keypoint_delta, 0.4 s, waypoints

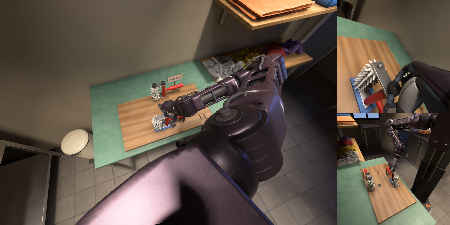R -11 563 290, -1 100 1, -75 -1 66, 15, tips 13 20 90, 15 58 92, 6 38 53, -9 36 47, -18 35 43. Base. Head -39 62. Camera 710, 0 88 47, 100 0 0

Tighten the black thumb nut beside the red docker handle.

R499500500506500496498501503t499496500i499503500m500499504r500500501l500500502 B500500500
